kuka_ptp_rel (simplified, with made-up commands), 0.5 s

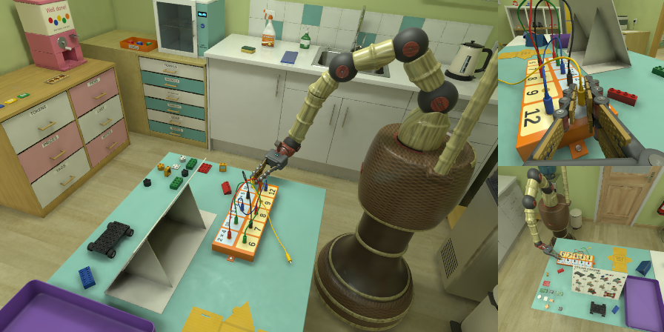R joints 0 43 66 56 106 76 13, 618 261 69, 32 93 -16, 95 -32 2, 12. Torso joints 260. Base. Camera 356 1229 887, 23 -76 -60, -94 -33 6

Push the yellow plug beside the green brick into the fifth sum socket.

PTP_REL {A1 0.08, A2 -1.22, A3 -0.03, A4 0.85, A5 -0.34, A6 0.04, A7 0.40}
GRIP(23.0)
